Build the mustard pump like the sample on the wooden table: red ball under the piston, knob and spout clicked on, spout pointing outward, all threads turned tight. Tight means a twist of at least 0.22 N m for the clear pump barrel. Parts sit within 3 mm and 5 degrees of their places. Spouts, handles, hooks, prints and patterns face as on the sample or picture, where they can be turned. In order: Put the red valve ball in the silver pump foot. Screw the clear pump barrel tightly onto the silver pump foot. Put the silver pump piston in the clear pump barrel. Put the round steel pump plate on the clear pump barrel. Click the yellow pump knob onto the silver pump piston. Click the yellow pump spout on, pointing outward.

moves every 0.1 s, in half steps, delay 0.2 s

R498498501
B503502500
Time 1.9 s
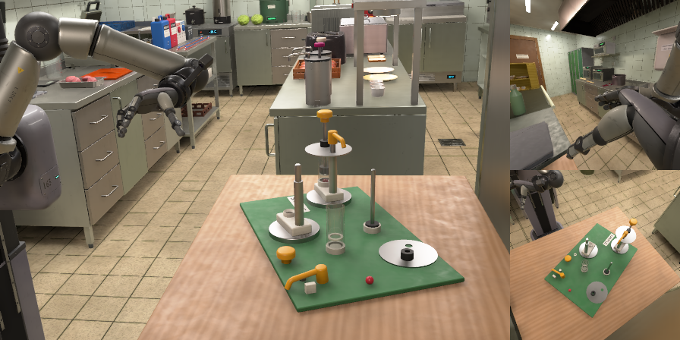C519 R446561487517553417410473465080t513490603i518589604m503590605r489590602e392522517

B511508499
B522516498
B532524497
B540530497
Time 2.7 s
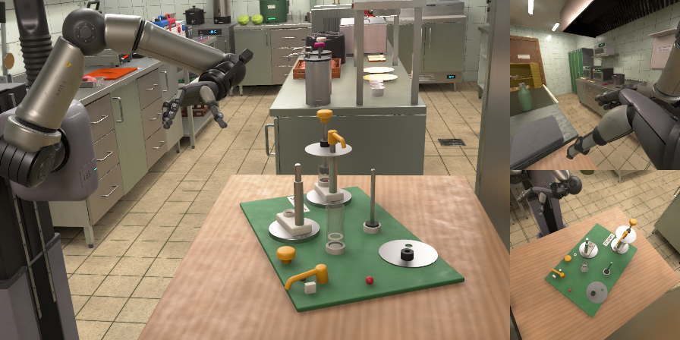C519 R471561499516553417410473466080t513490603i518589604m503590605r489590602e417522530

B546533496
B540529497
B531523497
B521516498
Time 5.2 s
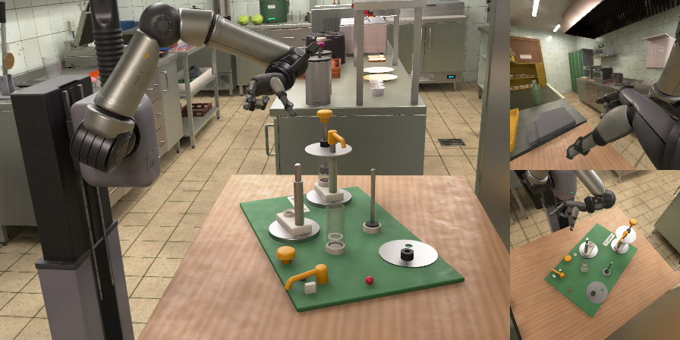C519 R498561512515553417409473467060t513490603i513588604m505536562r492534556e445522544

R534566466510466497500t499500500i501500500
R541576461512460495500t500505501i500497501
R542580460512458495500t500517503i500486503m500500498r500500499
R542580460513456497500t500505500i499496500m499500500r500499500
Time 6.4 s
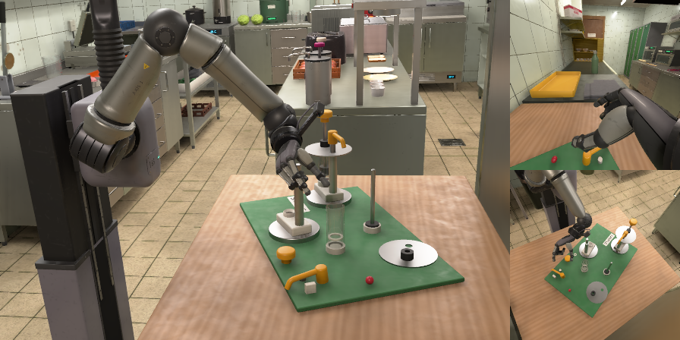C519 R520599494562565456451489414041t513503605i512576606m505537562r492534556e451526525

R544578459513456503500t500504500i500497500
R544576459512458505500i500496500
R544574459509460505500t500503500
R536564465507466505500t500504500i500496500
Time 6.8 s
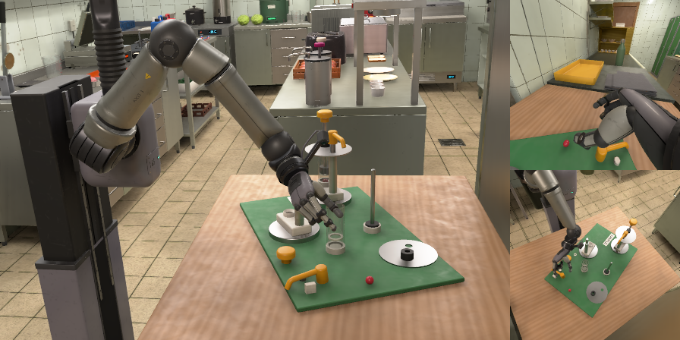C519 R528614487570569479475495403034t513508604i512573606m505537562r492534556e455531516

R527550473505474503500i500496500
R517530483504484502500t501508499i501491499m500500499r500500499
R508516491501490502500t500499500i500499500m500499500
R505504496500496500500t500499500i500500499m500500501
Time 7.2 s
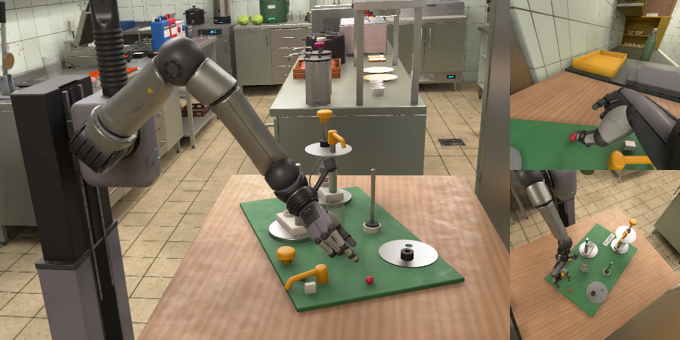C519 R535625482570572496495499400028t513512604i512568606m505537562r492534556e459538508

Rt500498500i500502500m500500501
hold
hold
hold
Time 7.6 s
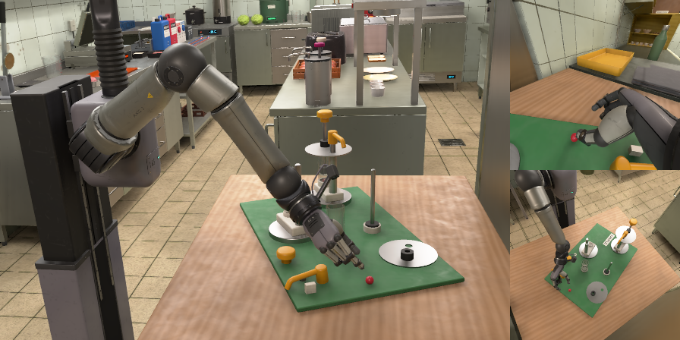C519 R536626481570572498497500400026t513513604i513566605m505537563r492534555e459539508

hold
R498496504
R497496505
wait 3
R502510506t500502500i500499500
R505522512t500503500i500497500m500500499
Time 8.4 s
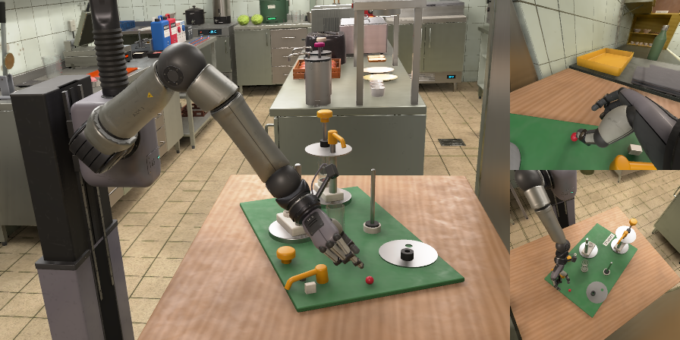C519 R535626481570572498497500400026t513513604i513566605m505537563r492534555e459538508

R507534515t500508500i500493500m500500498r500500499
R510536515500500500500t500504500i500495500m500500499r500500501
R513538515t500504500i500496500r500500501
R516538513t500502500i500498500
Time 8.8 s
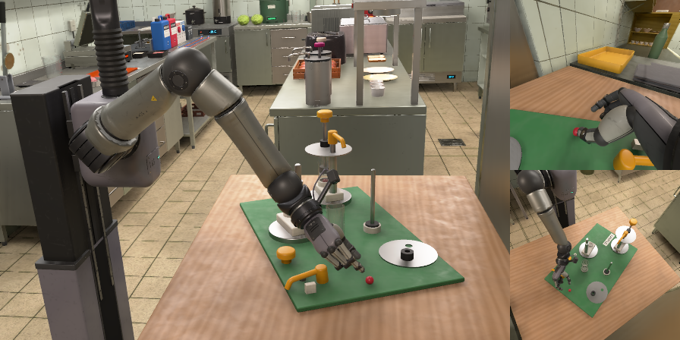C519 R537631483570572498497500400018t513518604i513561605m505536561r492534555e462542508

R520534509t500506499i500494499m500500499r500500498
R522530505t500503500i500496500m500500501r500500499
R517520504t500503500i500496500r500501500
Rt500502501i500497501r500500501
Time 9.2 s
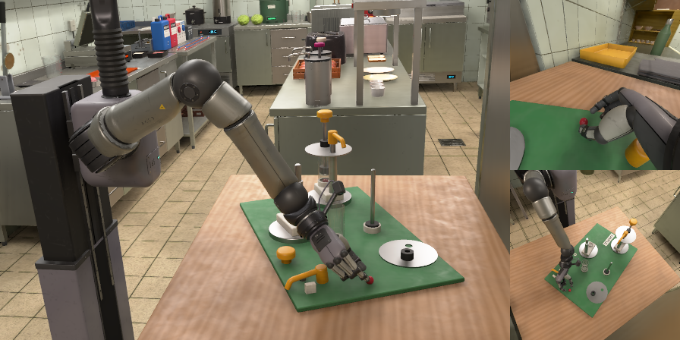C519 R540638484569572498497500400012t513522604i513556605m505536561r492534554e466548509

hold
Rt500499500i499500500
Rt500505499i501494499m500500499
Rt500502500i500499500m500501500
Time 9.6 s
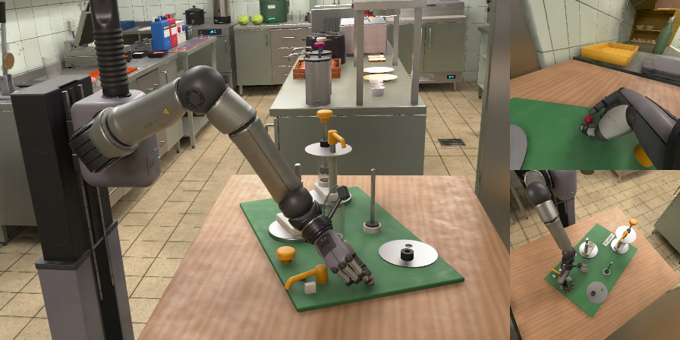C519 R541639484569572498497500400009t513523605i513554606m505536562r492534555e467550509

Rt499502500m500501500
Rm500500501
hold
Ri500498500
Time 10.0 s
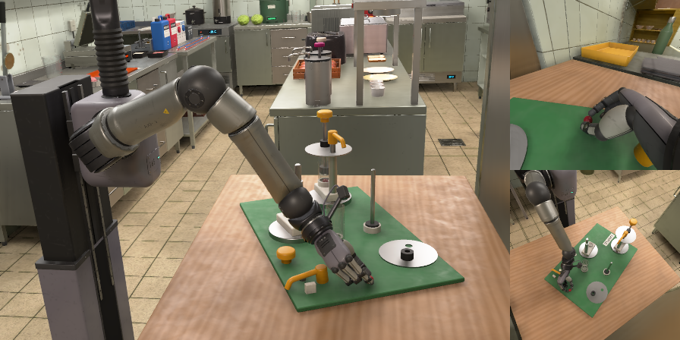C519 R541639484569572498497500400007t513525604i513553606m505537562r492534555e467550509

Rt500504500i500494500
hold
Rt500504500
Rt500503499i501495498m500500499
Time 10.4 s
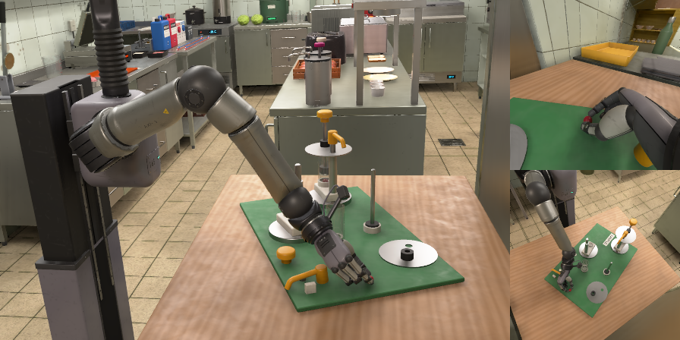C519 R541639484570572498497500400004t512526605i513550606m505537563r492534555e467550509

Rt501508497i502491496m500500498r500500498
Rt501511496i502488495m500500497
R495490507t501512496r500500497
R490476513500498500500m500500497
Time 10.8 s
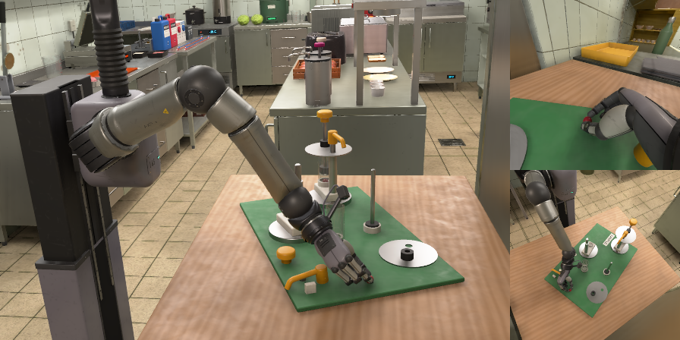C519 R541639484569572498497500400003t513527604i514548605m505537561r492534554e467550509

R476460533500496500500r500500498
R455450556500494500500m500500497r500500498
R435448575500494500500m500500497r500500498e465432529
R421454584500494500500t501504499r500500498
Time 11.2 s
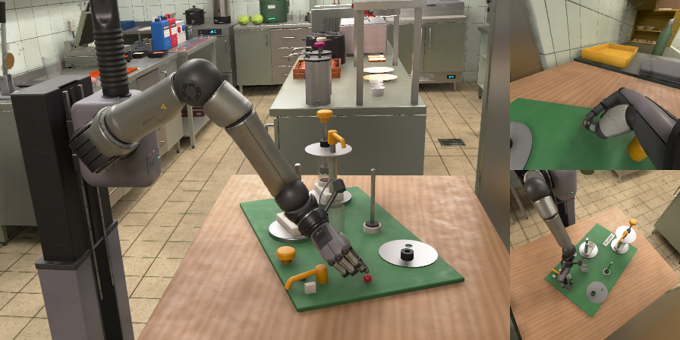C519 R538634489569572500499500400000t513533602i514542603m505537558r492534552e464544511

R415462586500494500500t500499502i500502502m500500505r500500505
R415468589500492500500r500500505
R416472590500492500500t500501502
R419476596498492501500t500503501i500498501
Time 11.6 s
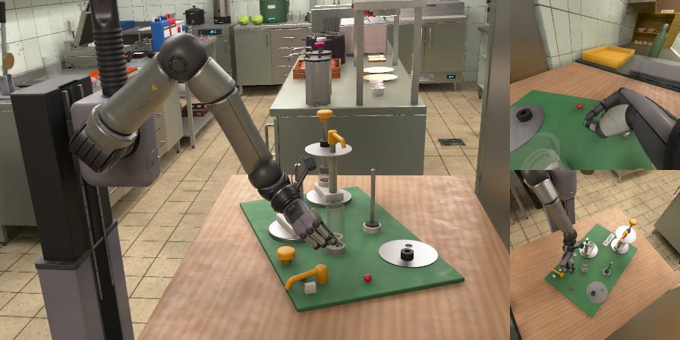C519 R524627504570572503503501400000t513532604i514544605m505536560r492533554e457533516

R427482597498492501500t500505500m500500501
R453488568t500505498i500496499
Rt501510497i501491497m500500498r500500498
R495500509t501506498i501494498m500500497
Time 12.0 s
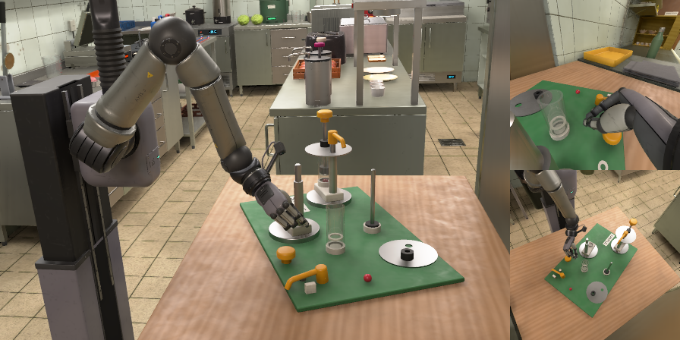C519 R511623519569572505508500400000t512534605i514544606m505537562r492534555e453527523

Rr500500497
Rm500500497
Rt501505498i501495498r500500498
R502500496t501504498i501496498
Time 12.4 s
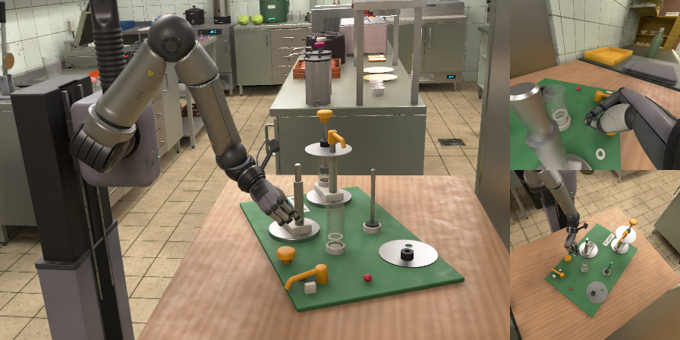C519 R511623520569572506508500400000t512535605i514543606m505537559r492534552e453527524

R512504480500498500500t500501499i500499499m500500501r500500501
R523508462t500495499i499505500m500500503r500500503
R535510448500496500500t500493500i499507500m500500504r500500504
R540510438500496500500t500492500i499508500
R546510433500494500500
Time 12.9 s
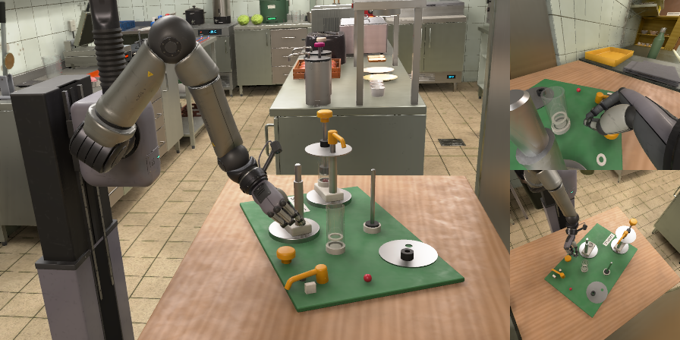C519 R513624516569572506509500400000t512533604i514545605m505537560r492534553e454528520

R549510431500494500500t500494500i499506500m500500501
R547510432499494498500
R546512433499494498500t500495500i499506500
R544514435
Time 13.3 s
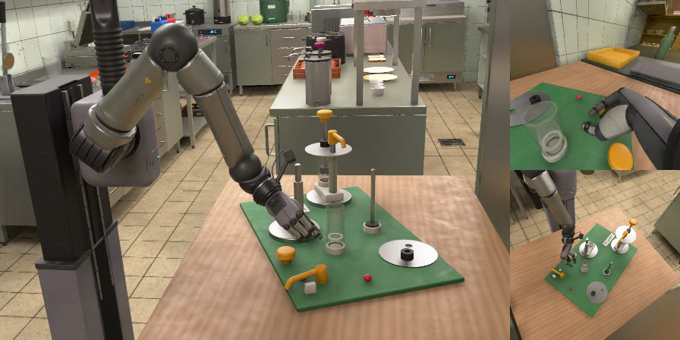C519 R522626505569572509512500401007t512525604i513553605m505537562r492534556e455532513

R544518437500496500500t501496500i500505500
R543520439500494500500
R535522445t500497500i500503500
R525518455500496500500
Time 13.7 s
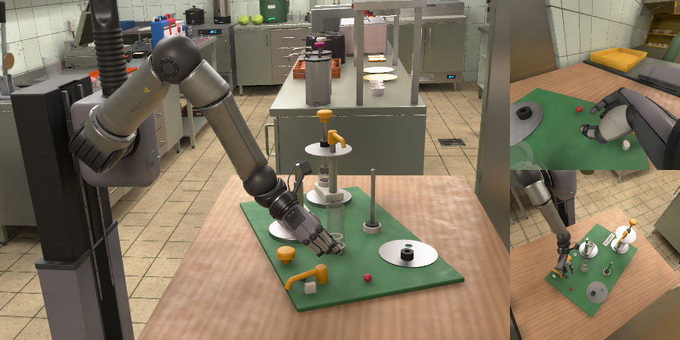C519 R530630493568572511515500401014t512521604i513559605m505537562r492534556e457537507

R516514469
R510506484
R505502493
Ri500499500
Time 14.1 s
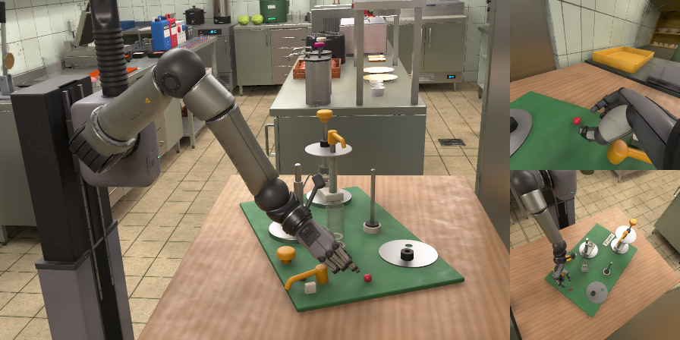C519 R534633485568572512518500402018t512519604i513561605m505537562r492534556e459541503

hold
hold
R508506504t500501500
R515516506499500498500t501505499i501495499m500500499r500500499
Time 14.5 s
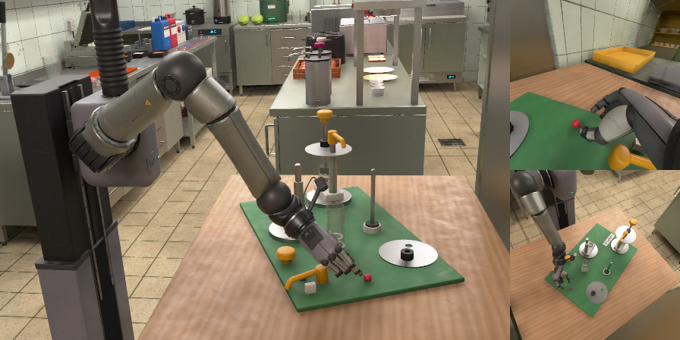C519 R535633484568572512518500402017t512518604i513560605m505537562r492534556e459542503

R525524508t500501500i500499500m500499500r500500499
R528528508t500505499i500495499m500500499
R526524507t500502501i500498501m500500501r500500501
R521520506i500497501r500500501
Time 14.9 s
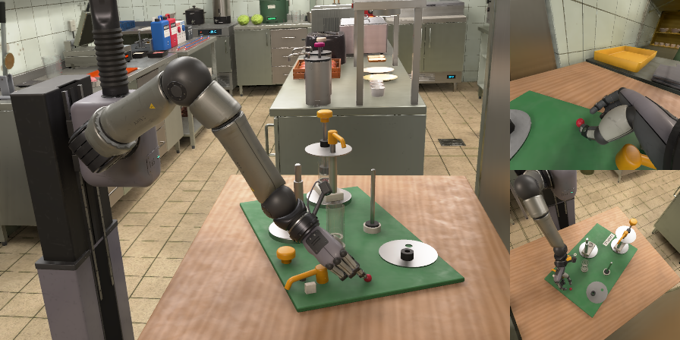C519 R538637485569572512518500402013t513521604i513558605m505536562r492534555e462546504

R512512505t500502501i500498501
Rt500501500i500499500
Rt500506498i500493498m500500499r500500499
Rt500501499i500497499r500500499
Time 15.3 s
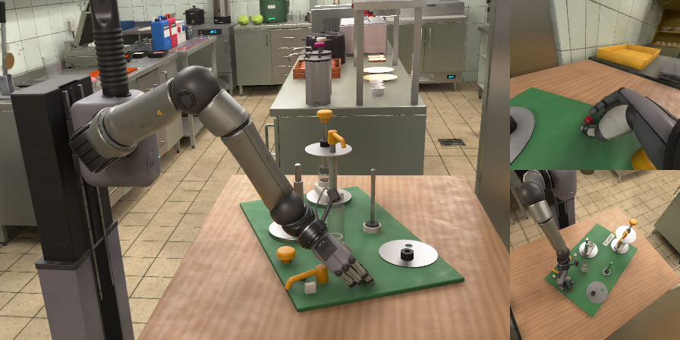C519 R541640486569572512518500402009t513524605i513555606m505537563r492534556e464549505

Rt500505499i500494499
Rt500506499i501494499m500500497r500500497
Rt500504500i500497500
R498496504i500497499m500500497
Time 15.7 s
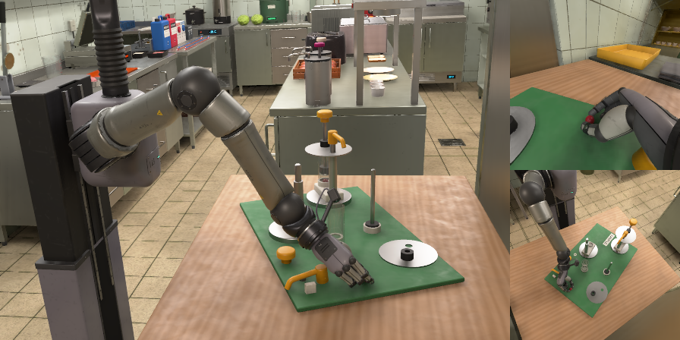C519 R541640486569572512518500402005t513526604i513551605m506537561r492534554e464549505

R492482512t500504499i500496499m500500497r500500498
R481466524t501505499i501495499
R460450549m500500498r500501498
R438446572m500500498
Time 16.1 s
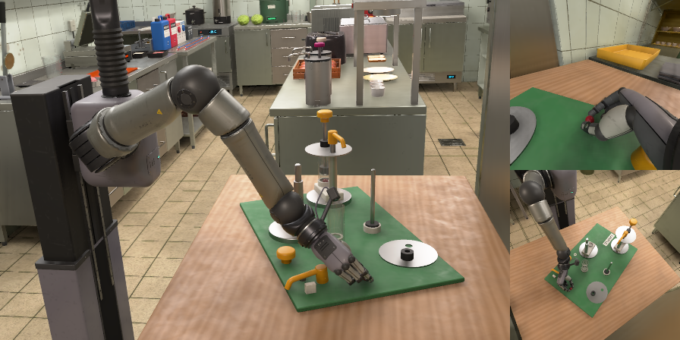C519 R540638487569572512518500402005t513527604i513551605m506537557r492534551e463547505

R419448588t500506499i501494498
R408458592t500507498i501493498r500501499
R403466596t500508498i501492498m500501498r500501498
R403472599t501510497i501491497
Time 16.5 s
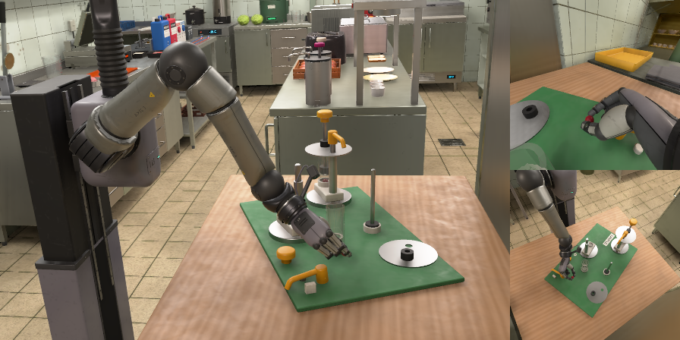C519 R528629500569572512518499402004t513527604i513550605m506537556r492535550e457535510

R409478604t501510497i501490496r500501498
R417482610t501511497m500500498
R429488618
R442492624
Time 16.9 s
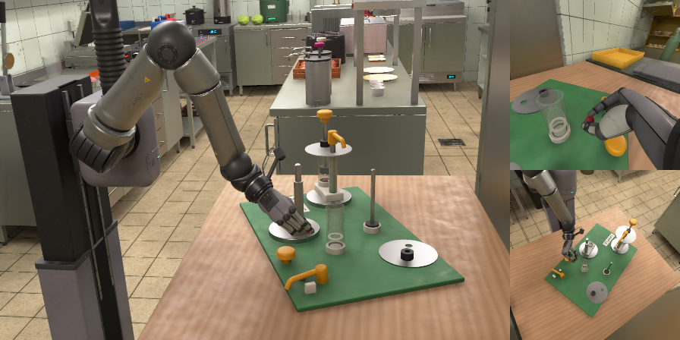C519 R512625518569572512518499402004t513527604i513550605m506538554r492536548e453528519

R463498624
R482502619
R495504598
R502504571
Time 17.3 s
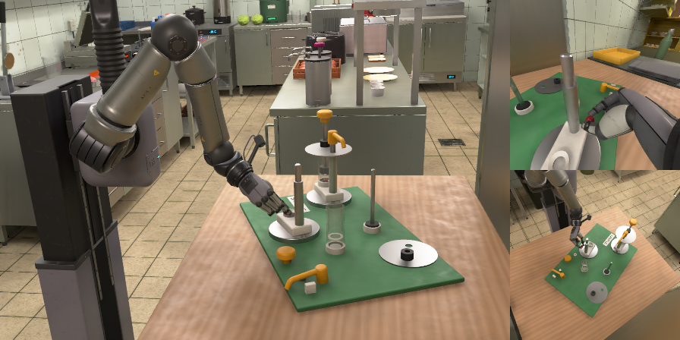C519 R504624539569572512518499402004t513528604i513550605m506538553r492536547e454528532

R503502541
R502500522
R500500510
R501500504500498500500
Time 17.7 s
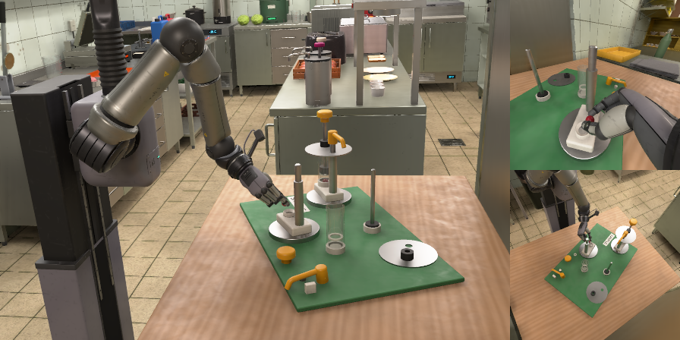C519 R505625548569572512518499402004t513528604i513550605m506538553r492536547e456529537

hold
hold
hold
hold
hold
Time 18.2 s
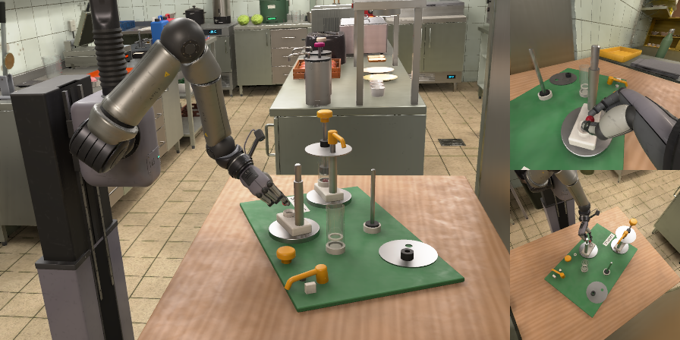C519 R505625549569572512518499402004t513528604i513550605m506538553r492536547e456530537

hold
R500500500
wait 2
R506508501
R513518503
R513524503
R510524502t501508498i501492498
R504516502t500503499i500497499
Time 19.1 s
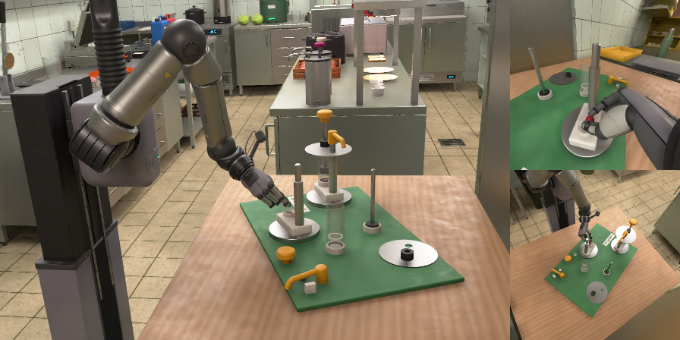C519 R506627549569572512518499402004t513528604i513550605m506538553r492536547e458532538

Rt500499500i500501500
Rt500498500i500502500
Rt500496500i500503500
Rt500496500i500503500
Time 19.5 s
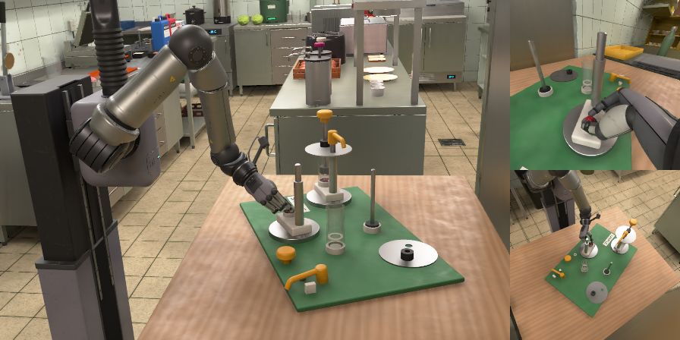C519 R507629549569572512518499402005t513527604i513552605m506538553r492536547e459533539

Rt500495500
hold
Rt500495501
Rt499495501
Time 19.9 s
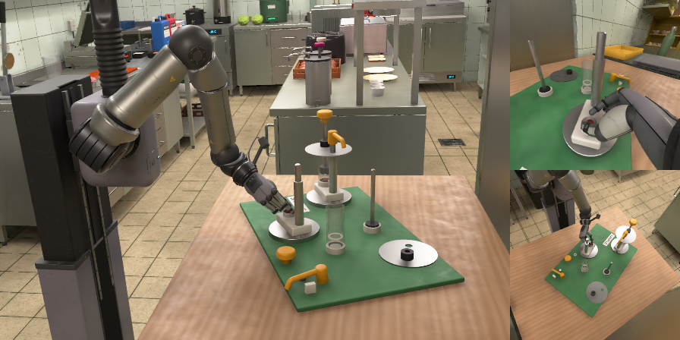C519 R507630549569572512518499402008t513525604i513555605m506538553r492536547e459533539

Rt499495501
Rt499495501
Rt499495501
Rt499494501
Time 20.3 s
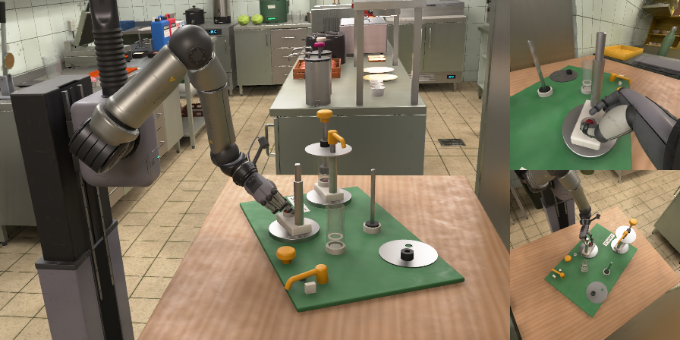C519 R507629549569572512518499402010t513524604i513555605m506538553r492536547e459533539

hold
hold
hold
R497492503t499494501
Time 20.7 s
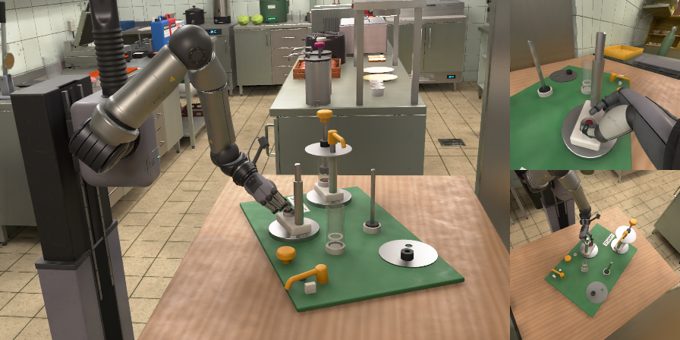C519 R507629549569572512518499402011t513523604i513555605m506538553r492536547e459533539

R493482501t499492500i500502500m500500502r500499501
R489466499500502500500t499494500m500499505r500499504
R485454494501500502500t500499500i500504500m500498506r500498505
R485452482499496508500t501502500m500499506r500498506
